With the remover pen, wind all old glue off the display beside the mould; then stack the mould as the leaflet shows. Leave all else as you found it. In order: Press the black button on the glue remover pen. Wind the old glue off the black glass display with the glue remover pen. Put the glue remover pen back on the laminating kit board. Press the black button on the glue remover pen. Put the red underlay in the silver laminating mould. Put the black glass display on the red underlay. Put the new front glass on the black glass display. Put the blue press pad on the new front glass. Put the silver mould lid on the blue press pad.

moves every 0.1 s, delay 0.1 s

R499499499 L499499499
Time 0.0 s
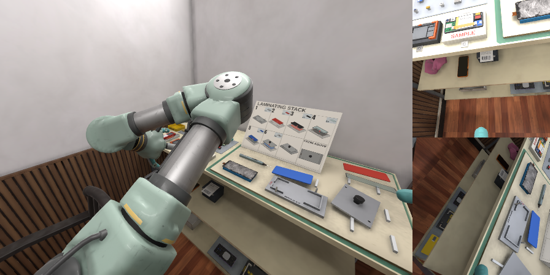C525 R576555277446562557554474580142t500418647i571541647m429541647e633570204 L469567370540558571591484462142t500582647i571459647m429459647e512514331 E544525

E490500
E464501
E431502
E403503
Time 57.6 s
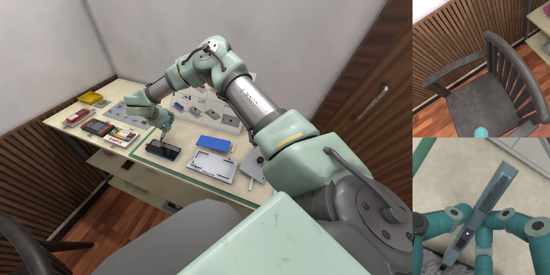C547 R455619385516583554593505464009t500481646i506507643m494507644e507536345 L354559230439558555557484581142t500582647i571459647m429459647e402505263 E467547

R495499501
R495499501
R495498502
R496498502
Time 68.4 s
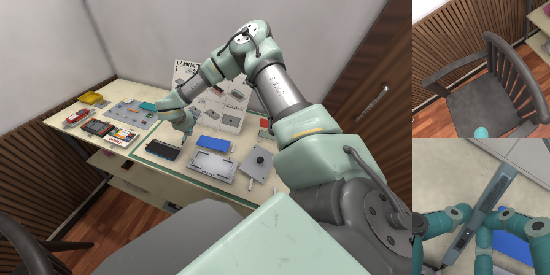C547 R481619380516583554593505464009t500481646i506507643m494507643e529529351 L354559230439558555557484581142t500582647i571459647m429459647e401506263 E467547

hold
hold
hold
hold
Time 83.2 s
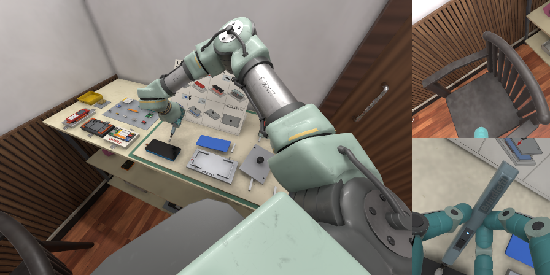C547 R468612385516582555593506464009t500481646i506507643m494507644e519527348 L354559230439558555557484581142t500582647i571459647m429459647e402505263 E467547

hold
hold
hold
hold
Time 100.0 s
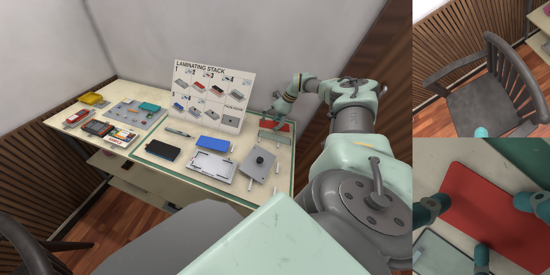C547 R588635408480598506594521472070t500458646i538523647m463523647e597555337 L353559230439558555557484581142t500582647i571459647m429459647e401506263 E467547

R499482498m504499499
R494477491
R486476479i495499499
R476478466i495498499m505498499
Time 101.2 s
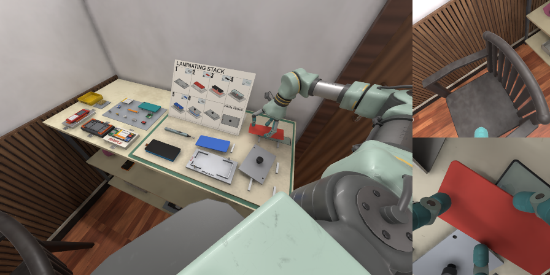C547 R562621378480598507593521469070t500458646i538522647m462521647e617553318 L353559230439558555557484581142t500582647i571459647m429459647e401506263 E467547

R449493458499502500500
R447495460500502500500
R445497462500502500500
R445499464500502501500i492498499m508498498
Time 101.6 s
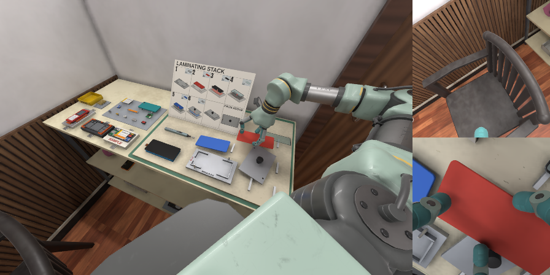C547 R545619364481598508592521466070t500458646i538521647m462521647e614552322 L353559230439558555557484581142t500582647i571459647m429459647e401506263 E467547

R444500466500502501500e471490532 Le501504502
R443501468500502501500
R442502470500502500500m508499499
R441504472499502500500i491498499
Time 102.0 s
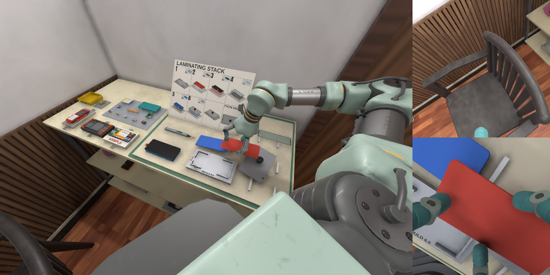C547 R527619354480598508591521464069t500458646i538521647m463520646e603548332 L353559230439558555557484581142t500582647i571459647m429459647e401506263 E467547

R440506474499502500500m509499499
R443506477i491498499
R451506481500502501500i490498499e447496530
R465504486e461499520
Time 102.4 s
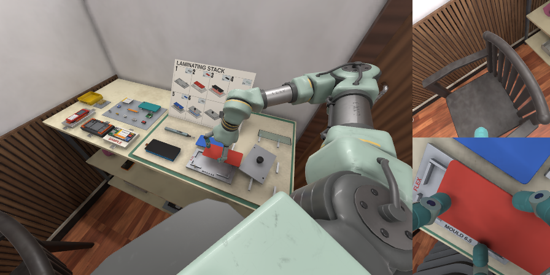C547 R508622346481598508590521462069t500458646i538521647m462521646e585546345 L353559230439558555557484581142t500582647i571459647m429459647e401506263 E467547

R481502492m510499499e477498511
Re490502504
R499499498
Ri490498498m511499499
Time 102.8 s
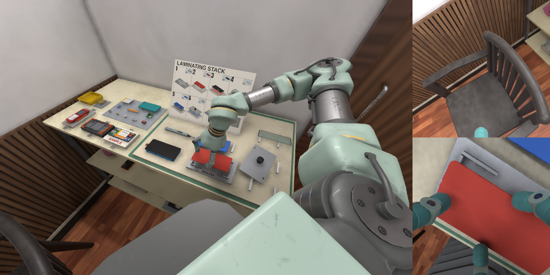C547 R501623343480598508590521461069t500458646i537521647m462521647e580546347 L354559230439558555557484581142t500582647i571459647m429459647e401506263 E467547

hold
hold
hold
Ri489499498m512498498
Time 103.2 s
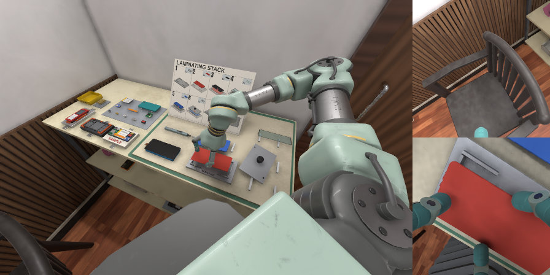C547 R501622343480598508590521461069t500458646i537521647m462522647e580546347 L354558230439558555557484581142t500582647i571459647m429459647e401506263 E467547

R501499499
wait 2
Ri489499497m512497497
R501500499500501500500m513497497
R503504499500502502500i488499497
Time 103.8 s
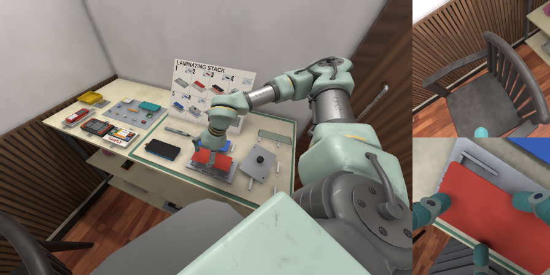C547 R501622343480598508590521461069t500458646i538521647m463521647e580546347 L354558230439558555557484581142t500582647i571459647m429459647e401506263 E467547

R504509499
R504514498499502502500
R502515498
R501515499i486498497
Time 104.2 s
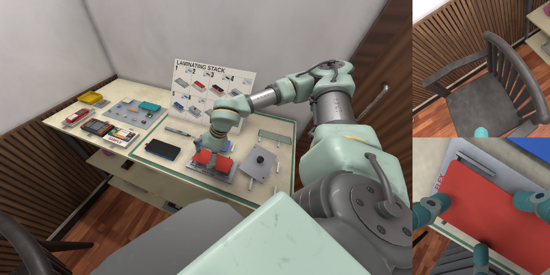C547 R502626343478597508588523459069t500458646i538521647m463521647e582549346 L354558230439558555557484581142t500582647i571459647m429459647e401506263 E467547

R500513499m513498497
R500511499
R500508499
Ri486499498
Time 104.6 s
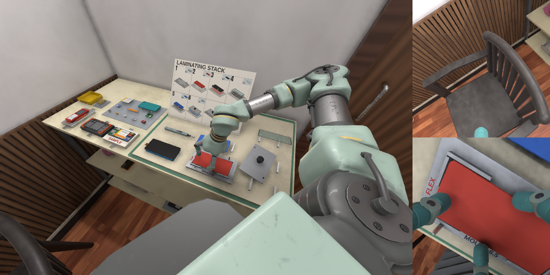C547 R502630343478597508588523459069t500458646i538521646m462522647e581551347 L354558230439558555557484581142t500582647i571459647m429459647e401506263 E467547

Rm514497497
Ri485499498
hold
Rm515496496
Rt500495500i489502498m511499497
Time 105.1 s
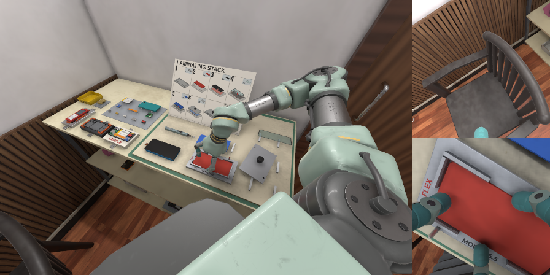C547 R502631343478597508588523459069t500458646i537521647m462522647e581551347 L354558230439558555557484581142t500582647i571459647m429459647e401506263 E467547

Ri490503498m510499497
hold
Ri491503499m510499498
R501498498t500497500i494504499m507501499
R501495498t500495500i497506499m505502499
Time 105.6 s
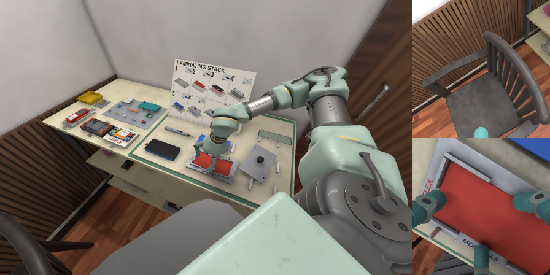C547 R502631343478597508588523459074t500453646i537522646m462522646e581551347 L354558230439558555557484581142t500582647i571459647m429459647e401506263 E467547

R501490498i498506499m503503499
R500483499t500498500i499505500m502503500
R500478499i500503500m501502500
R500474499i504500501m496501501
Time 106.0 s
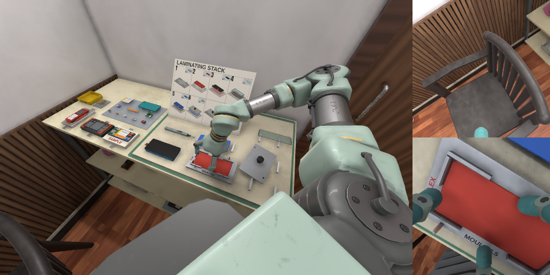C547 R502627343478597508588523459079t500449646i537529646m464526646e582549346 L354558230439558555557484581142t500582647i571459647m429459647e401506263 E467547

R500475499i506497500m493500501
R500481499i506497500
Rm496500500e498493500
Rm498500500 Le500503503
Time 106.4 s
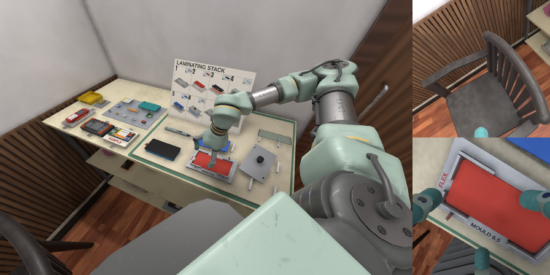C547 R502621343478597508588523459085t500449646i543525646m457526647e583546346 L353558230439558555557484581142t500582647i571459647m429459647e401506263 E467547

hold
hold
hold
R490492502503500500500
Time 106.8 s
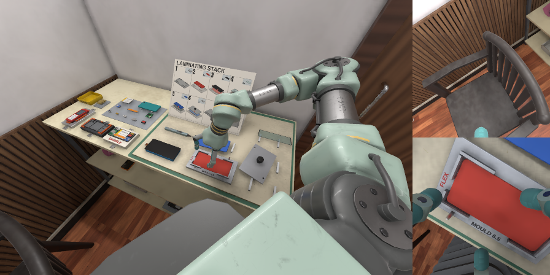C547 R502621343478597508588523459085t500449646i544525646m456526647e582545346 L354558230439558555557484581142t500582647i571459647m429459647e401506263 E467547

R478483506507500500500
R460474511514500501500
R446471515519501502500
R435473519519501503500
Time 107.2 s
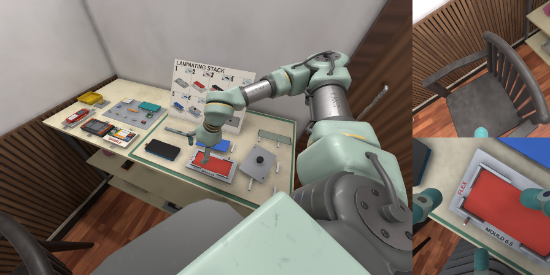C547 R492615347478596519588528462085t500449646i544525646m456526647e571541350 L353558230439558555557484581142t500582647i571459647m429459647e401506263 E467547

R429479522514501503500
R428491523505499504500
R428502524497498505500
R431514524491497506500
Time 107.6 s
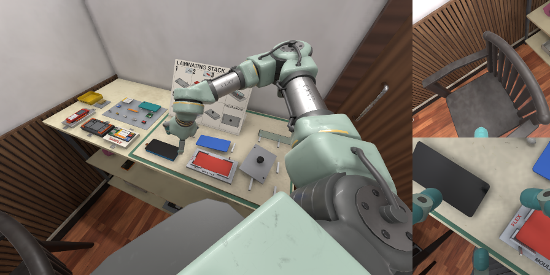C547 R468611355474592529587535465085t500449646i544525646m456526647e550539354 L354559230439558555557484581142t500582647i571459647m429459647e402506263 E467547

R436522523488496507500
R448524519490496507500
R462522514493497506500
R478514508
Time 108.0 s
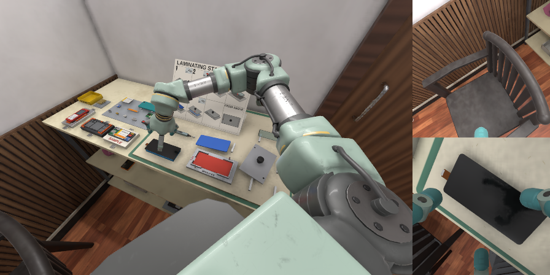C547 R449618361467593516586537464085t500449646i544525646m456526647e538548354 L354559230439558555557484581142t500582647i571459647m429459647e402506263 E467547

hold
hold
hold
hold
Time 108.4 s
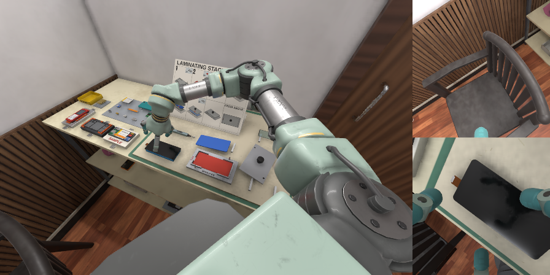C547 R446620362466593515585538464085t500449646i544525646m456526647e536550354 L354558230439558555557484581142t500582647i571459647m429459647e402505263 E467547

hold
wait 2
R502498499
hold
hold
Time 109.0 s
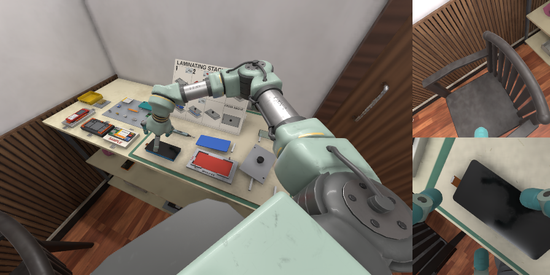C547 R446620362465593515585538464085t500449646i544525646m456526647e536550354 L354559230439558555557484581142t500582647i571459647m429459647e402506263 E467547

hold
R501509499499500500500
R501518499
R501525499
R501524499
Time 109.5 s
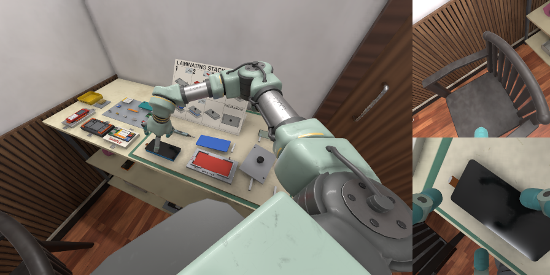C547 R447623362466593515585537464085t500449646i544525646m456526647e536553354 L354559230439558555557484581142t500582647i571459647m429459647e402506263 E467547

R501520499
R501515499
R501509499
hold
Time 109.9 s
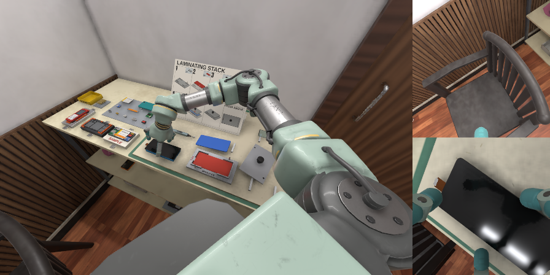C547 R447630362466593514585537464085t500449646i544525646m456526647e535557354 L354559230439558555557484581142t500582647i571459647m429459647e402505263 E467547

hold
Rt500504500i496498500m504498500
Rt500505500i495497500m504497500
Rt500505500m504497500
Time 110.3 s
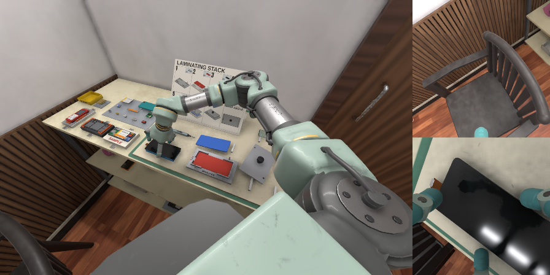C547 R447631362465593514585537464082t500451646i542524646m458525647e535558354 L354559230439558555557484581142t500582647i571459647m429459647e402506263 E467547

Rt500505500i496497500m504497500
Rt500505500i496498500m504498500
Rt500501500i497499500m503499500
Rt500505499i492496499m508496499
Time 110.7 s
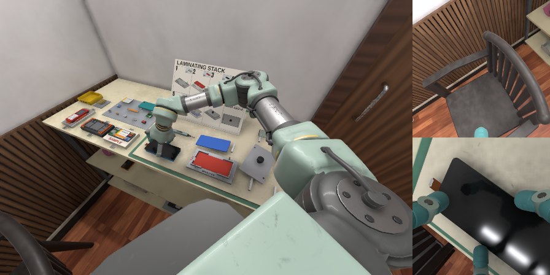C547 R447631362466593514585537464072t500457646i539522646m461522647e535558354 L354559230439558555557484581142t500582647i571459647m429459647e402506263 E467547

Rt500508499i488494498m512494498
Rt500509499i488493498m512494498
Rt500497501i499501500m502501500
Ri500503500m502503500
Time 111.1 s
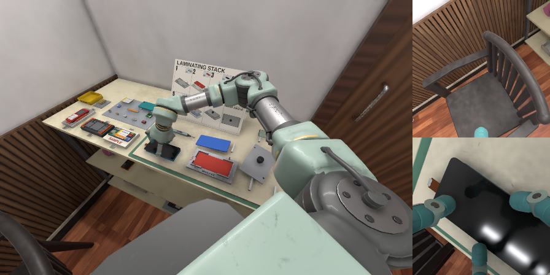C547 R447631362466593514585537464062t500465646i536517646m463518646e535558354 L354559230439558555557484581142t500582647i571459647m429459647e402506263 E467547

Ri499504500
Ri499503500
Rm503502500
Ri499503501m503502500
R501498499
R501497499i498502500m503502500
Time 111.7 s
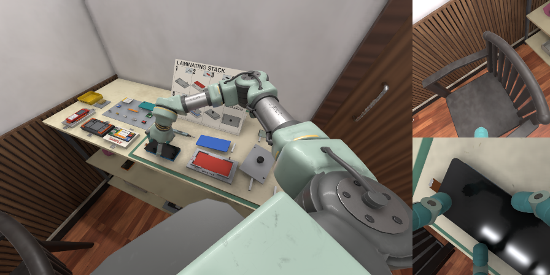C547 R447631362465593514585537464068t500459647i537521647m463521647e535557354 L354559230439558555557484581142t500582647i571459647m429459647e402506263 E467547

R501495499i498502500
R501494500m504501500
R501490500
R501486499i497500500m504499500e499491500
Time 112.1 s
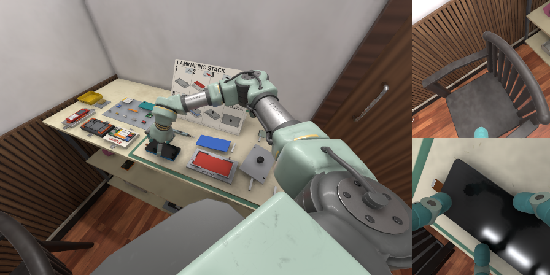C547 R447630362466593514585537464070t500459647i537523647m463523647e535557354 L354559230439558555557484581142t500582647i571459647m429459647e402506263 E467547

R505481497i497499500e504485501
R514478494i496498499m504498499e512483502
R528480490e525486503
R542482485i496498499m503498499
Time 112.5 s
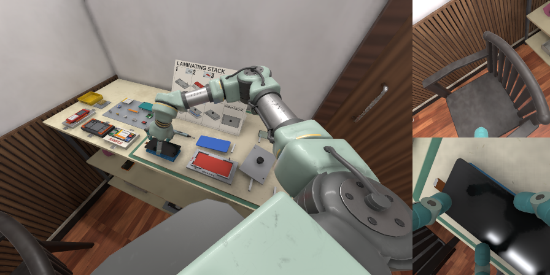C547 R449625361465593515585537464069t500459647i537522647m464522647e539552355 L354559230439558555557484581142t500582647i571459647m429459647e402506263 E467547

R552485482i495498499m504498499
R556490479m504498499
R557494478i495498499
R557495478
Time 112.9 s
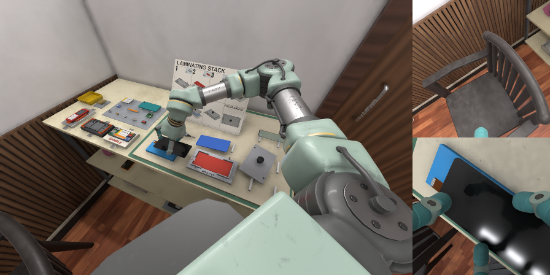C547 R465620356465593515585538464069t500459647i537521647m463521647e556549354 L354559230439558555557484581142t500582647i571459647m429459647e401506263 E467547

R557497479
R557500478m505499499
R557503478i494498499
R557505478
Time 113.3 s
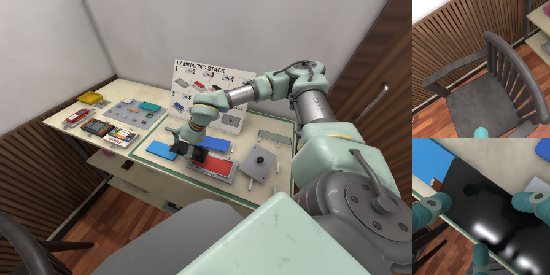C547 R484620349465593515585538464068t500459647i537521647m463521647e575550349 L354559230439558555557484581142t500582647i571459647m429459647e401506263 E467547

R553506480
R545506483
R531505487
R517502492i493499499m506499499
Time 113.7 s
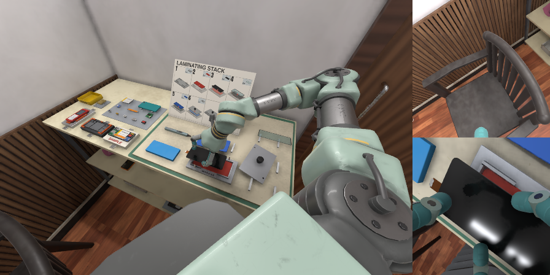C547 R501622343465593515585538464068t500459647i537521647m463521647e590552342 L353558230439558555557484581142t500582647i571459647m429459647e401506263 E467547

hold
hold
hold
R500499499
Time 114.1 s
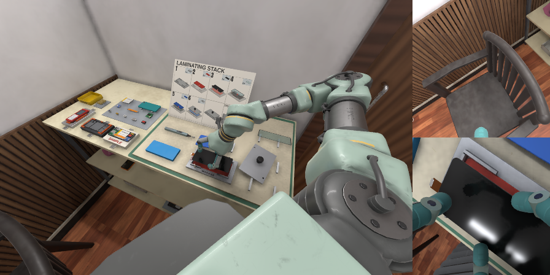C547 R503623342465593514585538464068t500459647i537521647m463521647e592552341 L353559230439558555557484581142t500582647i571459647m429459647e401506263 E467547

R500500499i492499499m507499499
R501504499500501501500e499499501
R502509499
R502514499499501501500
